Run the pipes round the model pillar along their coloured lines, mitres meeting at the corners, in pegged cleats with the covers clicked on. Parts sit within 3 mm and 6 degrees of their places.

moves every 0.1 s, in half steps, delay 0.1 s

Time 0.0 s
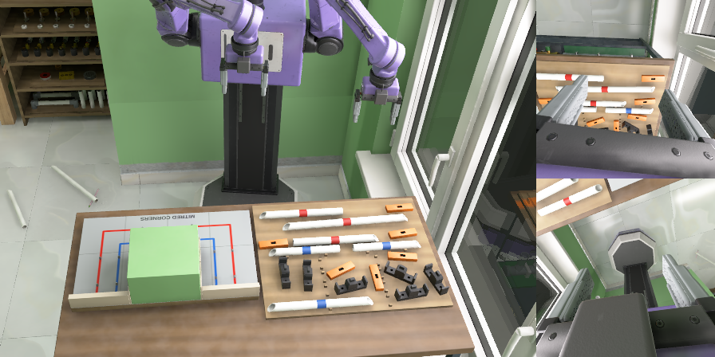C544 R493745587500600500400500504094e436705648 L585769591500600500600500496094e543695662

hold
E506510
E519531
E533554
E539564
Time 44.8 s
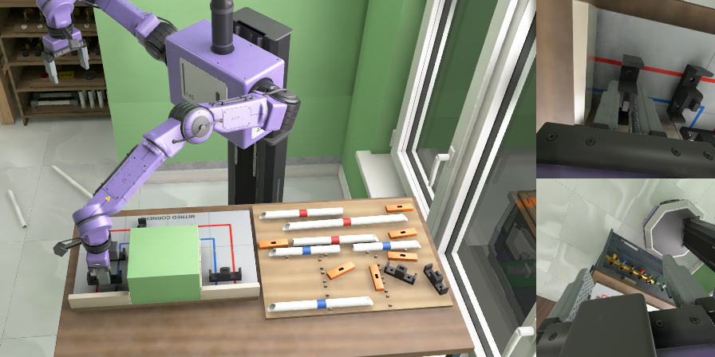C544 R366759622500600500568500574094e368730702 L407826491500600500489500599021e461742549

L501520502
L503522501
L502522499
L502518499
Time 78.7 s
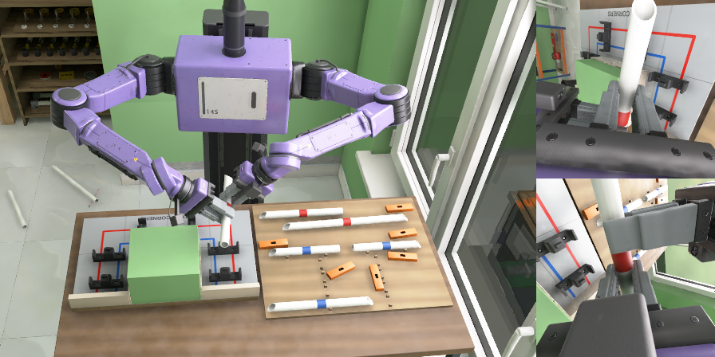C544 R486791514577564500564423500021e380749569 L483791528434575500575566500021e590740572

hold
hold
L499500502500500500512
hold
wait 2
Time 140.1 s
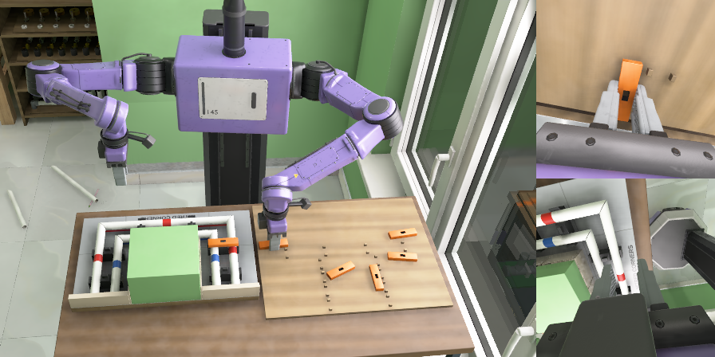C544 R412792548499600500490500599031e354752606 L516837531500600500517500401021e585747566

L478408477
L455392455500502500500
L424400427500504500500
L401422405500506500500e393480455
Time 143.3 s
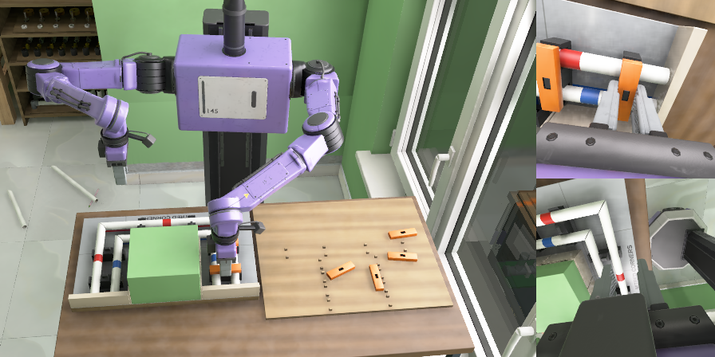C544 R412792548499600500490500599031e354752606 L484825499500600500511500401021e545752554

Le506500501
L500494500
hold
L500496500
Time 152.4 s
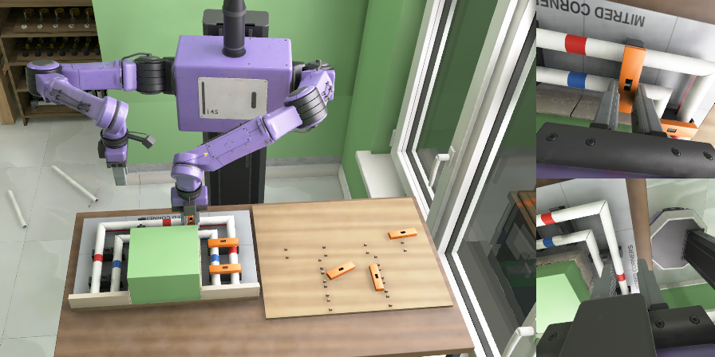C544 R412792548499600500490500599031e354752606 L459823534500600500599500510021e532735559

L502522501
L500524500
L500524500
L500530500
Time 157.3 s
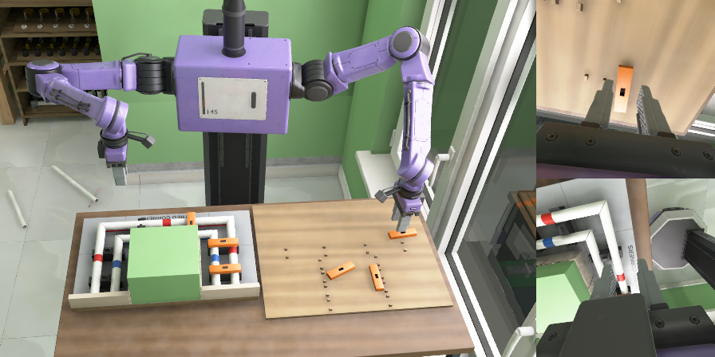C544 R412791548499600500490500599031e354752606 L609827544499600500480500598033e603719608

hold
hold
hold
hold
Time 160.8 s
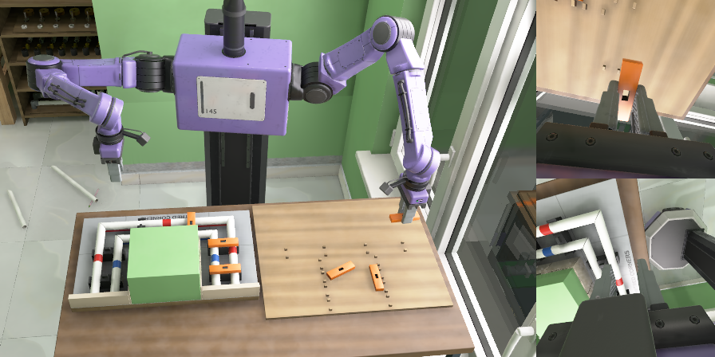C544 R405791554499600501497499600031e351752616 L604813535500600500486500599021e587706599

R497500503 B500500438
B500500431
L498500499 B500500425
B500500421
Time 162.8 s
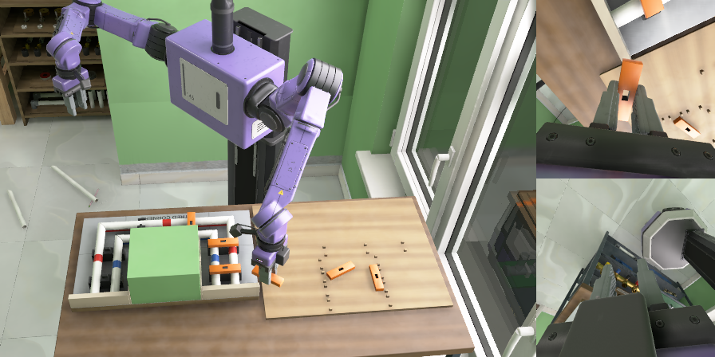C544 R366791621500600501559499581031e362752703 L512813485500600500550500587021e537706546

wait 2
L499472503e486484515
L490446507500504500500e466466532
L454430527500514500500e434450550
L413432550500526500500e407446558
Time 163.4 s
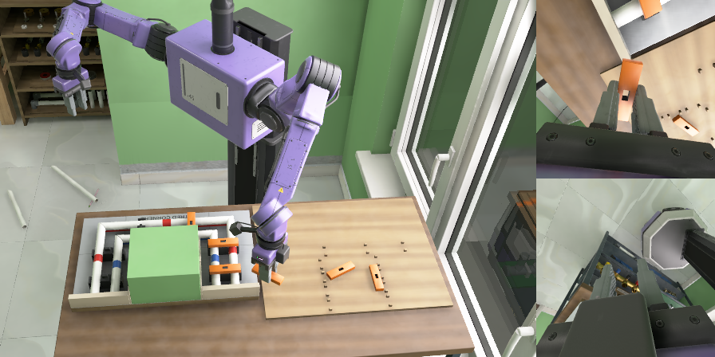C544 R367791621500600501559499581031e362752703 L511808485500600500551500586021e533701550

L377452570500538500500e407454556
L355472581502544499500e423468547
L347488587503548501500e439480534
L344494591503548501500e448488527
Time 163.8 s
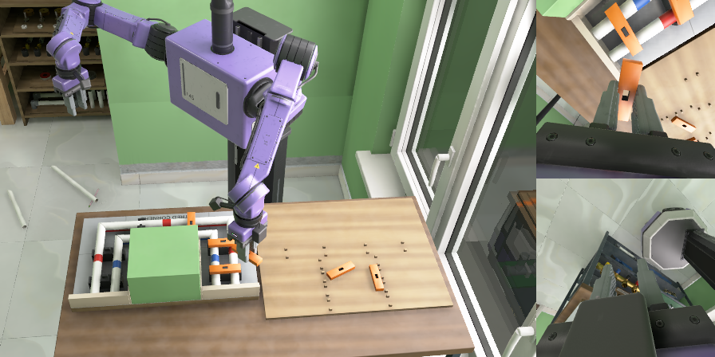C544 R366792621500600501559499581031e362752703 L492801496501600499567500575021e519695558

L345494593501548502500e448492521
L343492593501548502500
L343492593501548502500e447502506
L340492592503550501500e444508501
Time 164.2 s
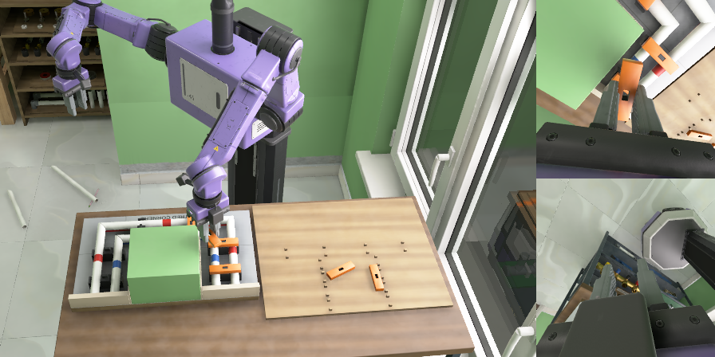C544 R366791621500600501559500581031e362752703 L471800508501600499582500557021e512694561

L342494591503550501500e437512499
L341494589503550501500e427516502
L347500588501546502500e421522502
L356512583501544502500
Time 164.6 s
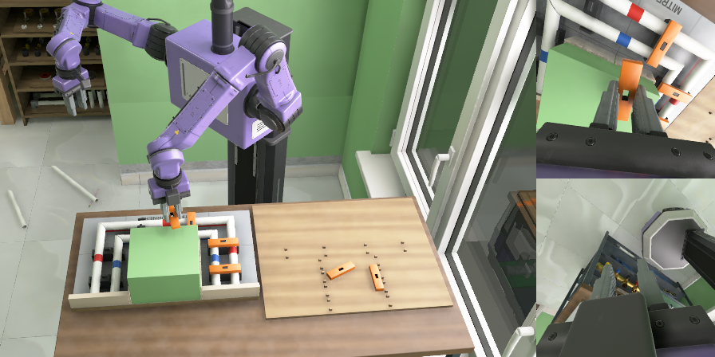C544 R366791621500600501559500581031e362752703 L443798524501600500595499530021e498696562

L389538566501534504500
L424564545501524504500
L459582523
L482588508
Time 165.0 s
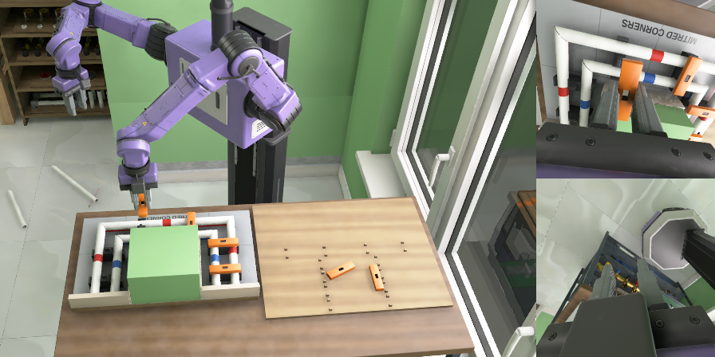C544 R366792621500600501559500581031e362752703 L425805534501600500599499512021e487702561

L492584502
L498574501
L500550500
L500526500500500500500
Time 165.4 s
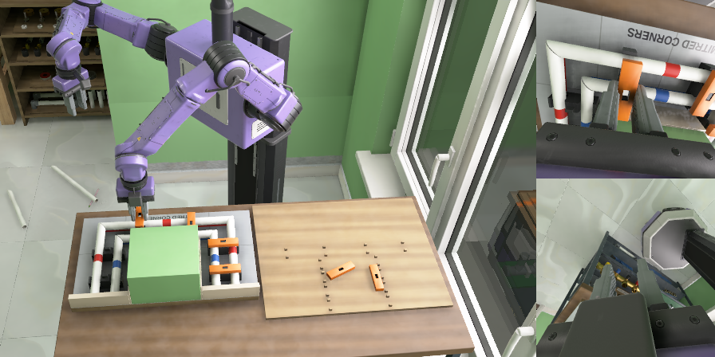C544 R366792621500600501559500581031e362752703 L424818535500600500599500511021e481707558

hold
hold
hold
L499508498
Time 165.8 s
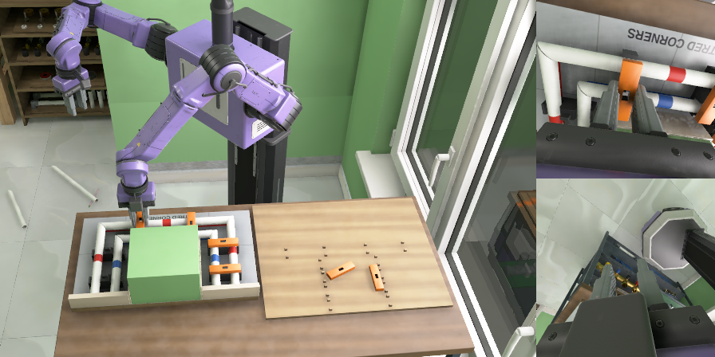C544 R366792621500600501559500581031e362752703 L424820535500600500599500511021e480707558

L499514496
L501518496
L501518496498502501500
L499518498
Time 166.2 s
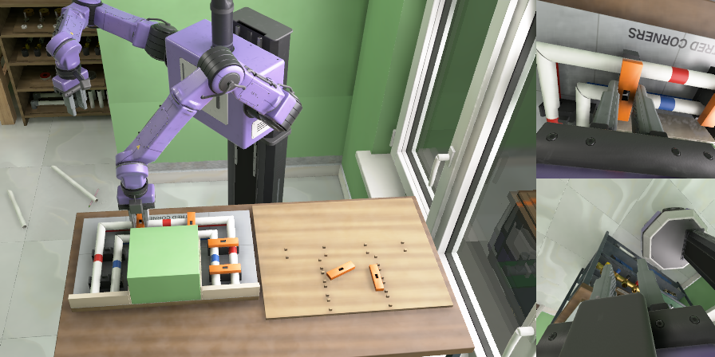C544 R366792621500600501559500581031e362752703 L424822534500600500599500511021e479708557

L500520500
L500522500500500500500
L500524500
L500526500
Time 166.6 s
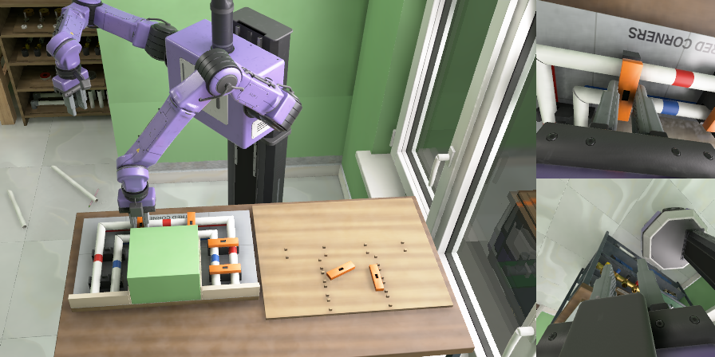C544 R366791621500600501559500581031e362752703 L424825534500600500599500510021e477710557

L500530500
hold
hold
L500518500
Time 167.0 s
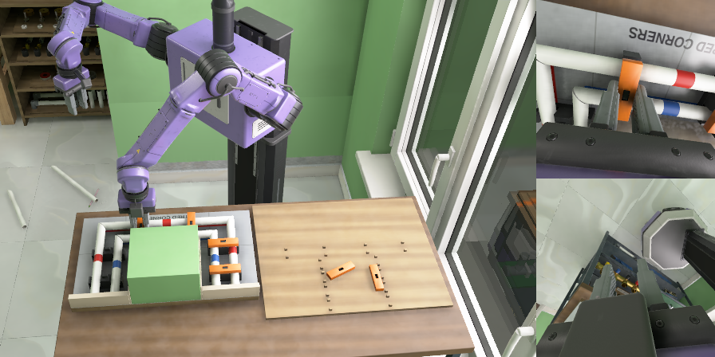C544 R367791622500600500559500581031e362752703 L424825534500600499599500510021e477710557

L500506500
L500498500
L500492500
hold
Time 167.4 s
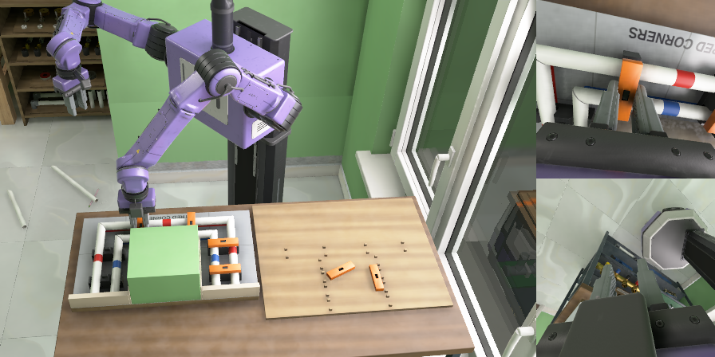C544 R366792621500600501559499581031e362752703 L424825534500600500599500510021e477710557

hold
hold
hold
hold
R500500500 L502504499
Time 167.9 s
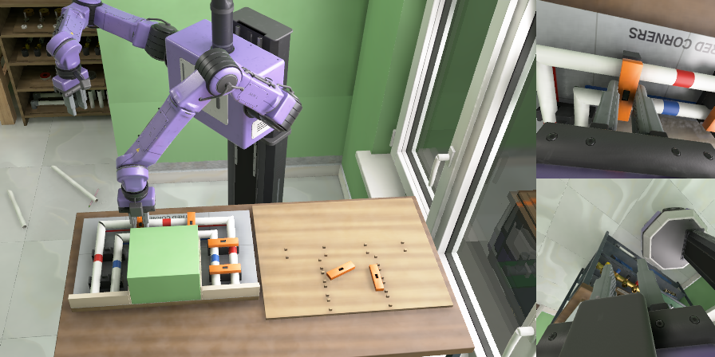C544 R366791621500600501559500581031e362752703 L424825534500600500599500510021e478709557

L502508499500500500512
L502508499
hold
hold
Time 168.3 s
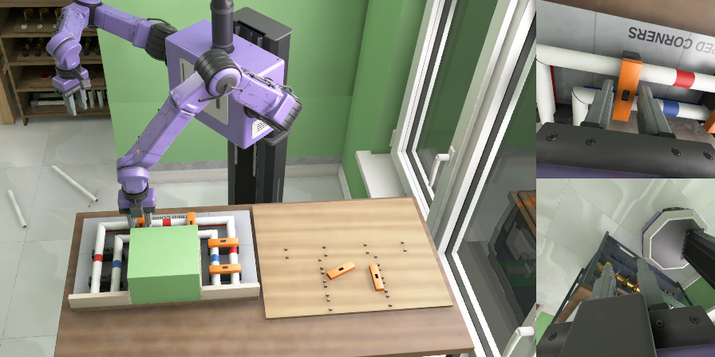C544 R366791621500600501559500581031e362752703 L424826534500600500599500510033e477710557

L500496500
L500472500e516488499
L506442498
L524406488500504500500
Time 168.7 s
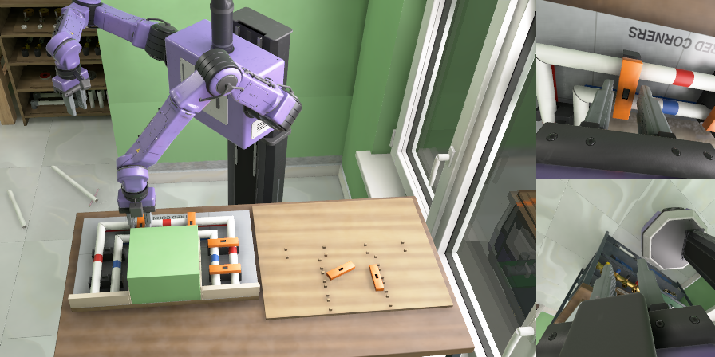C544 R366792621500600501559499581031e362752703 L424824534500600500599500510033e478710557

L550386478500510500500
L588396460500520500500
L621424445500528500500
L647460433502532499500e636472472
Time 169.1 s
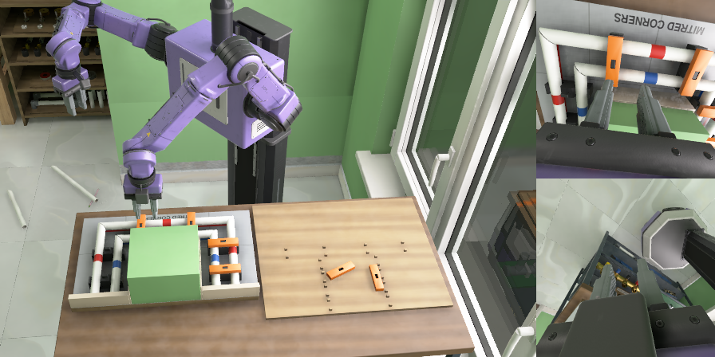C544 R366792622500600501559500581031e362752703 L435806529499600499600501502033e495699558

L658484430502534499500e638486465
L665500430501536497500e639498467
L664504434499536498500e635506475
L652506442499534498500
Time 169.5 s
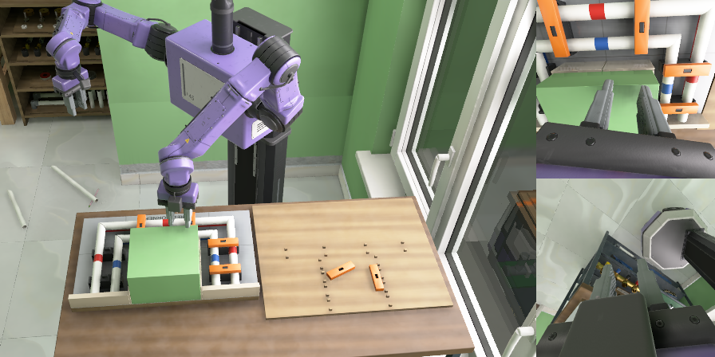C544 R366791621500600501559499581031e362752703 L460804517499600500599501483033e517698553

L638506451499532498500e592504505
L629508458501532497500e512476545
L639508457501534497500e452460569
L653504452499536498500e434462569
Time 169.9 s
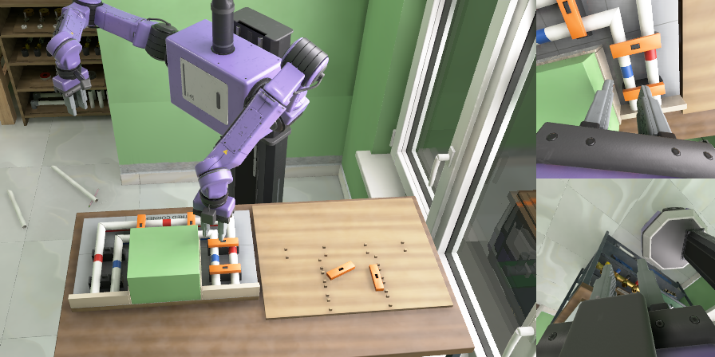C544 R367791621500600501559500581031e362752703 L482805510499600501594501465033e525696557

L665502453497538499500e452476548
L673502458497540499500e477488526
L681504469497542499500e493494513
L681504483497544499500e506498505
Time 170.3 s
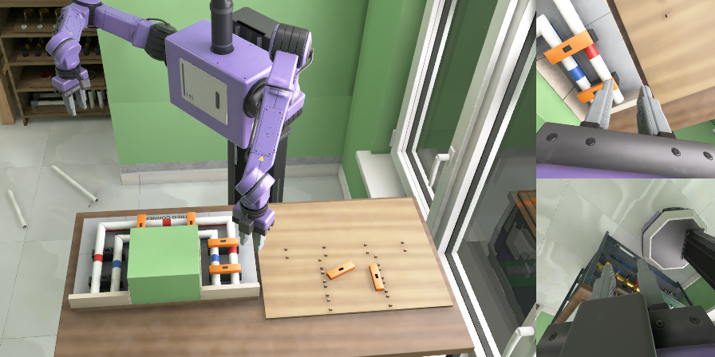C544 R366792621500600501559499581031e362752703 L505806504499600501586501449033e520693563

L682504498499544498500e513500500
L678506512499542498500e518502497
L677510522499542498500e524506490
L670520529499540498500e528510483
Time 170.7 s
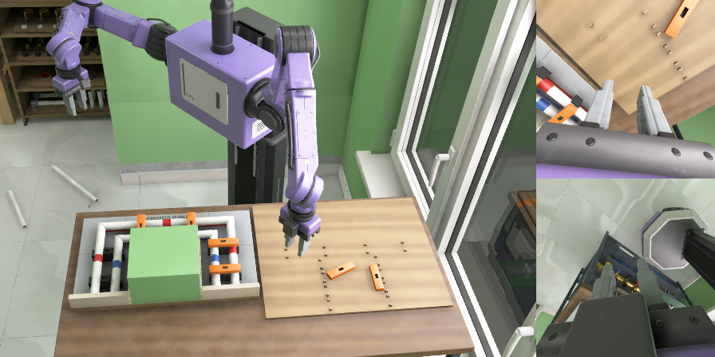C544 R366792621500600501559499581031e362752703 L536806504499600500569501428033e524693563

L654540530499536498500e530518463
L630564528501530496500e528530443
L597588522501522496500e522542424
L565602515501516496500e516552416
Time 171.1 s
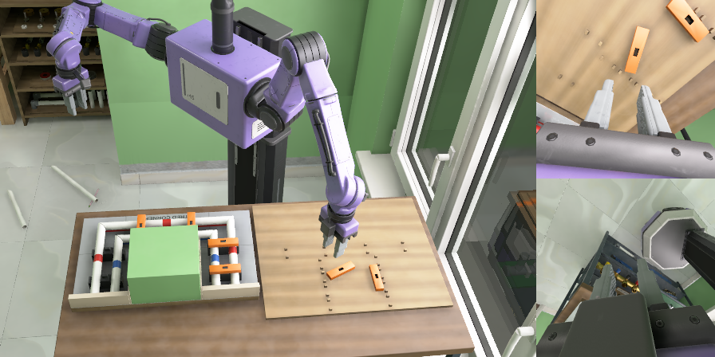C544 R366791621500600501559500581031e362752703 L558815508499600500555501417033e529697555

L538598509e512552423
L521582506e513546440
L508554504
hold
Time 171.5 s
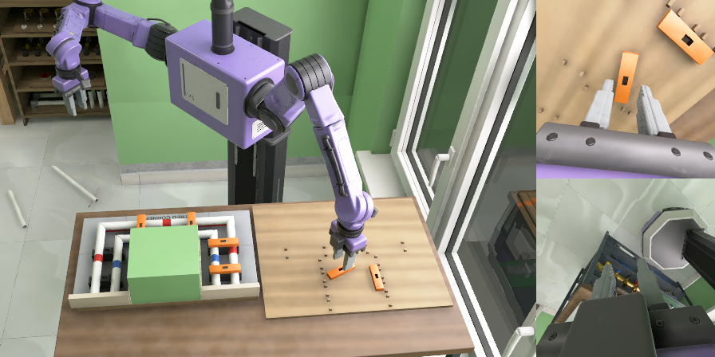C544 R366791621500600501559500581031e362752703 L563828509500600500552500414033e531704545

hold
hold
hold
L501514502
L501528502
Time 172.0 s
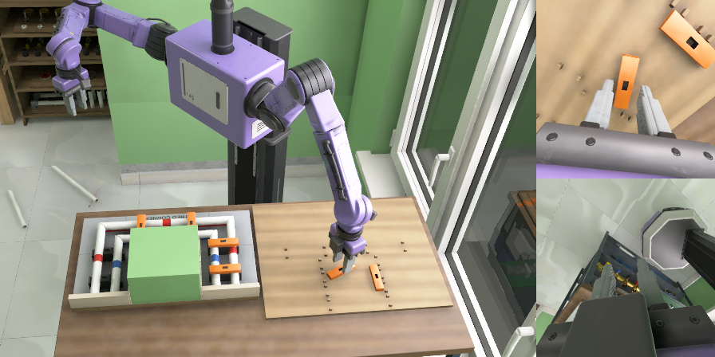C544 R366791621500600501559500581031e362752703 L563830509500600500552500415033e531705544

L501540502
L500538500
L498528501
hold
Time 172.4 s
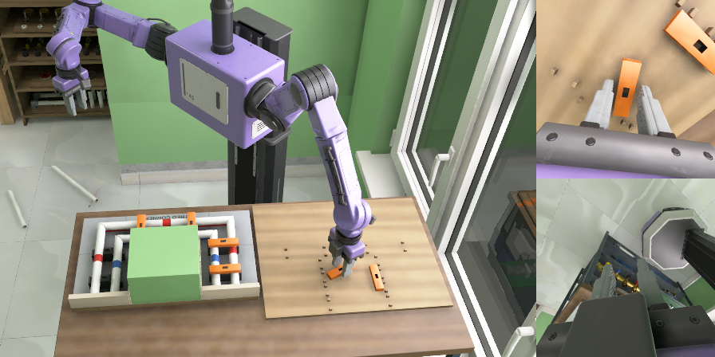C544 R366791621500600501559500581031e362752703 L563835509500600500552500414033e534708541

hold
L500500500500502500467
L500500500
hold
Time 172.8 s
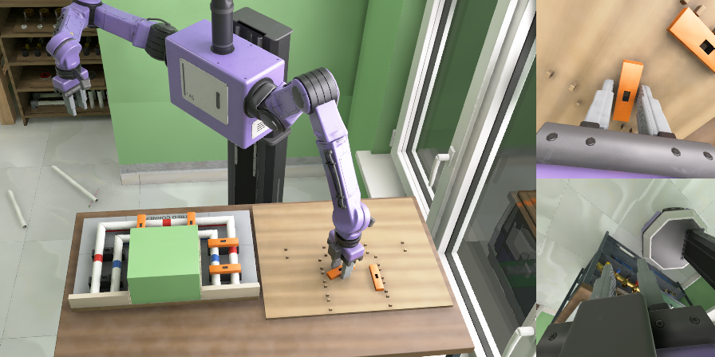C544 R366791621500600501559500581031e362752703 L563836509500600500552500414021e534709541

hold
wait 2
L497472499500498500500
L489444497500492500500
L455418489500472500500
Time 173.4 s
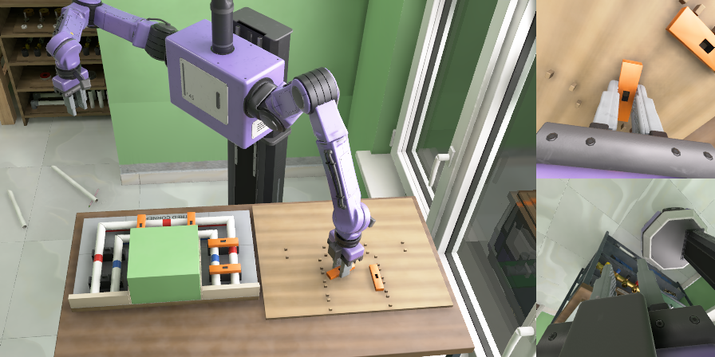C544 R366791621500600501559499581031e362752703 L563835509500600500551500414021e533707542

L414410481500448500500
L375420474501428502500
L353434471501414502500e349482534
L340446470501408502500
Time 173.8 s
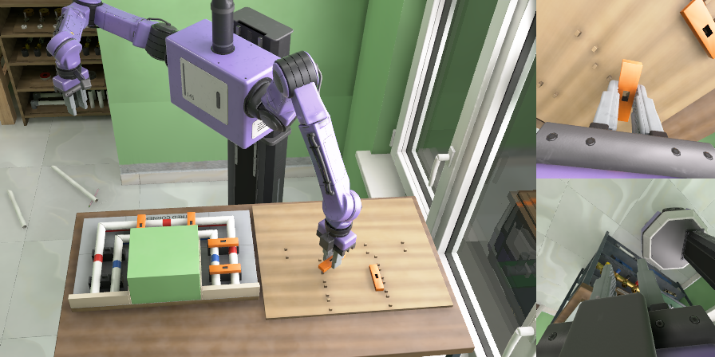C544 R366791621500600501559500581031e362752703 L549821506500600500573499432021e514700549

L336450472501404502500
L332452479501404502500
L331450483501402502500
L327452491501402502500
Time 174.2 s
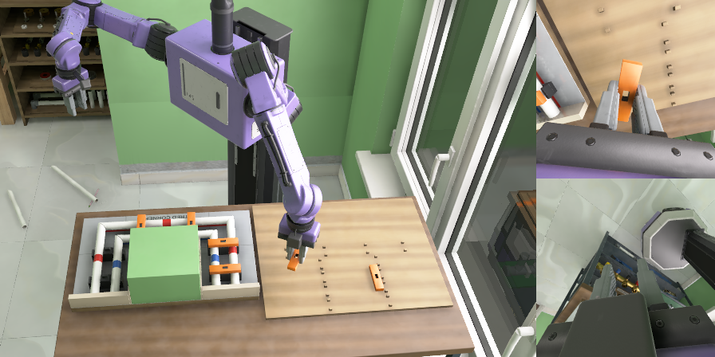C544 R366791621500600501559499581031e362752703 L524813502501600500597499478021e490701557

L327452497501402504500e418512578
L325452502501404504500e452498576
L325452509501404504500e483486566
L324452513501408502500e498482555
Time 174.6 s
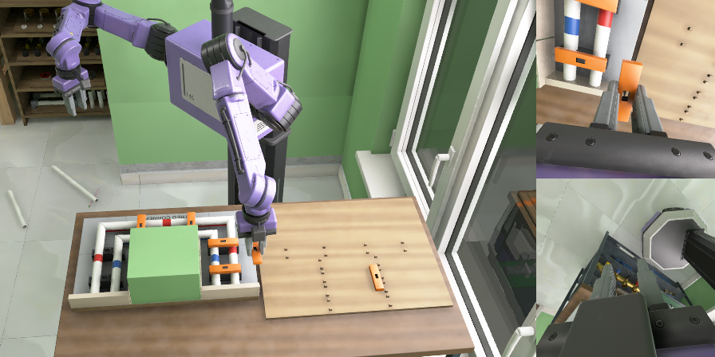C544 R366792621500600501559499581031e362752703 L496805501500600500595500530021e479702570

L323452516501410502500e507484542
L319454519501414502500e508488527
L318456521501418502500e508492512
L319458523501422502500e506496498
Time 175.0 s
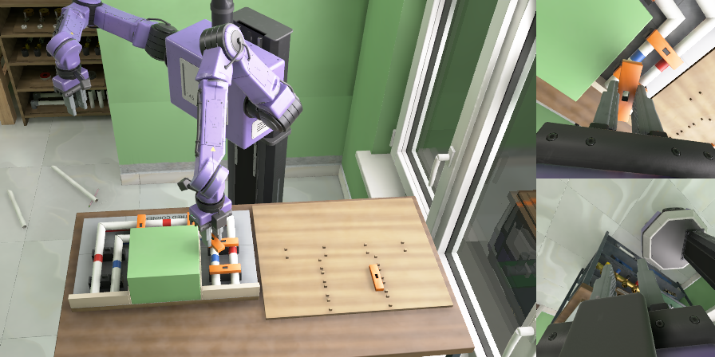C544 R366792621500600501559499581031e362752703 L472799503500600500574500568021e479701575

L320460527499426503500e502502485
L322464526499430503500e495510472
L324470528499432503500e487520460
L332486527501436502500e470534457
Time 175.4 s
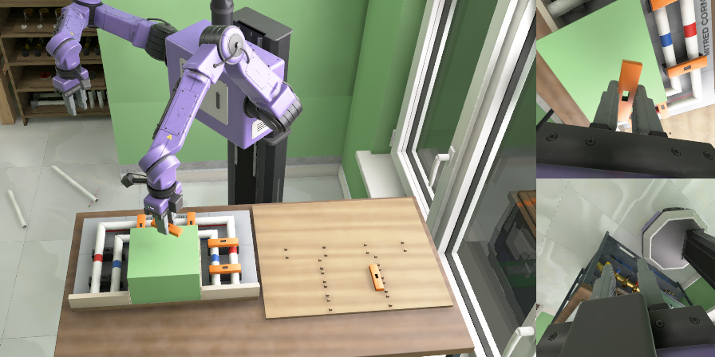C544 R366791621500600501559500581031e362752703 L444793507501600500540500592021e479701574

L344504524501440502500e459548456
L364534519499448503500e447560464
L386558517499456503500e441568472
L412580513499466503500e447566477
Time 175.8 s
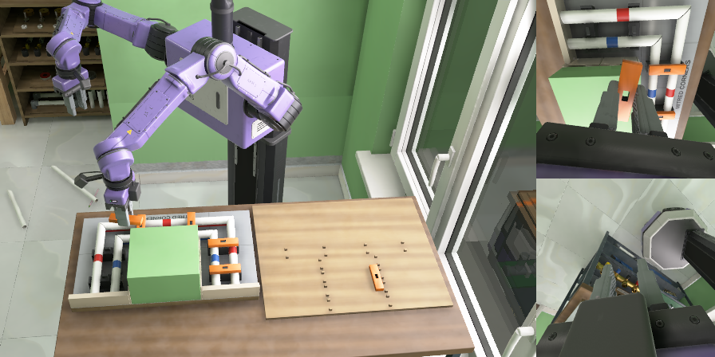C544 R366792621500600501559500581031e362752703 L416794511501600500505500600021e471711566

L436592510501476502500e458562473
L460596506501484502500e468554472
L475594501
L487586500499494503500
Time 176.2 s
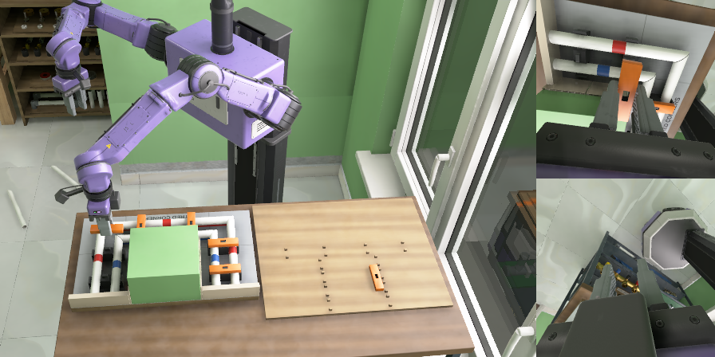C544 R366792621500600501559500581031e362752703 L406808513501600500491500600021e464720562

L492572500
L496548499
hold
hold
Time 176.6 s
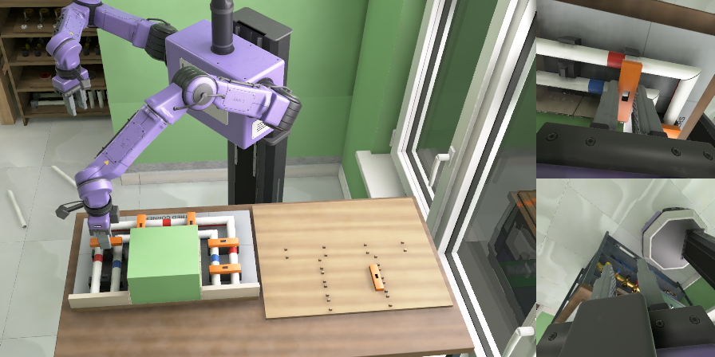C544 R366792621500600501559500581031e362752703 L404818513500600500489500599021e462724561

L502502499
hold
hold
L501508502
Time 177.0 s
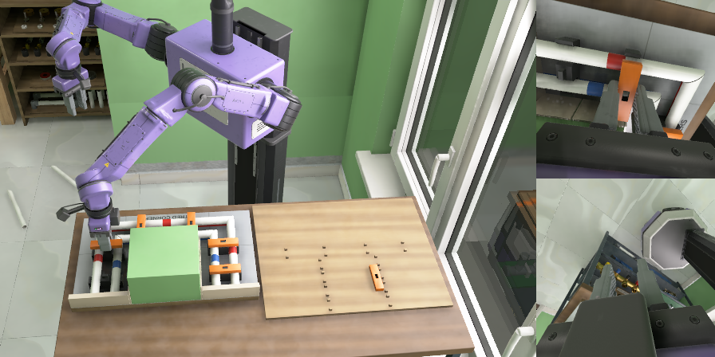C544 R366791621500600501559500581031e362752703 L405819513500600500489500599021e462725560

L499516504
L499520504
L499520504
L501520502
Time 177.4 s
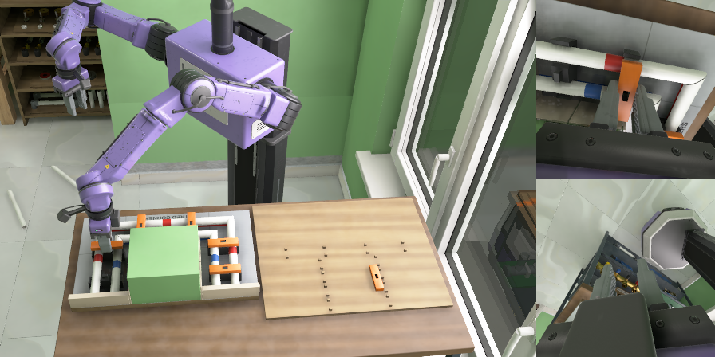C544 R366791621500600501559500581031e362752703 L404822514500600500489500599021e461726560

L500520500
L502522499
L500524500
L500526500
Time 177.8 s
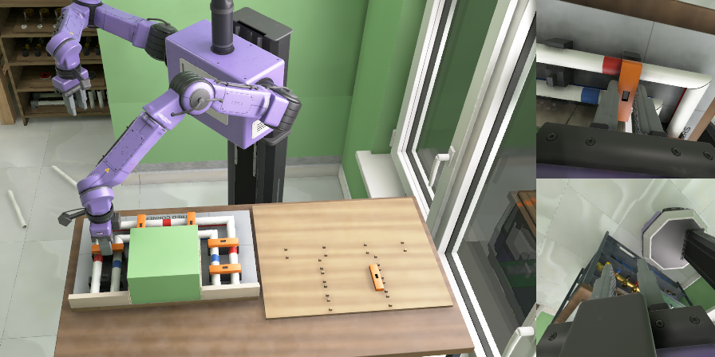C544 R366791621500600501559500581031e362752703 L404825514500600500489500599021e461727560

L500530500
L500532500
L502528499
L502518499
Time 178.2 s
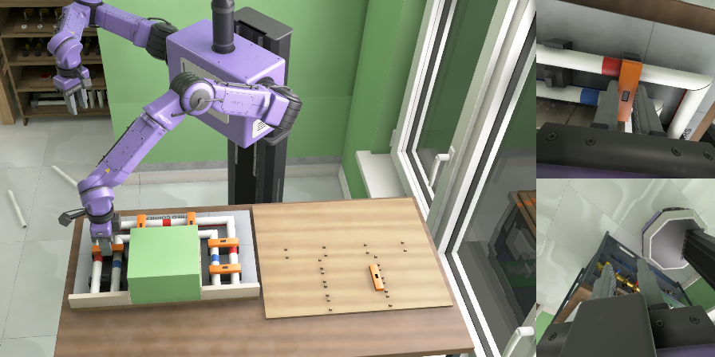C544 R367791622500600500559500581031e362752703 L404825514499600499489501599021e460728559

L502506499
L502500499
L502494499
L502492499
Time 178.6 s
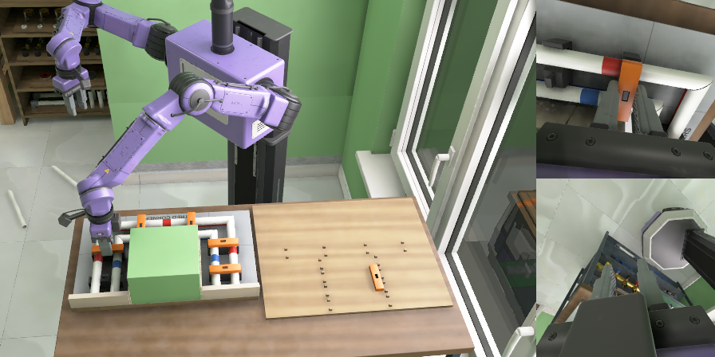C544 R366792621500600501559499581031e362752703 L404825514500600500489500599021e461728560

hold
hold
hold
hold
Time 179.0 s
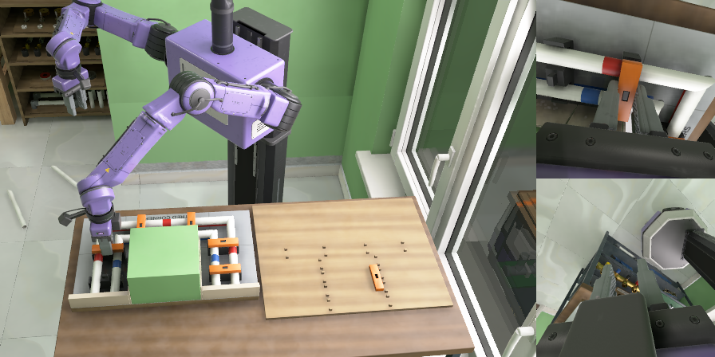C544 R366791621500600501559500581031e362752703 L405824514500600500489500599021e461727560

L500504500499500498500
L500508500499500498512
hold
L500506500
hold
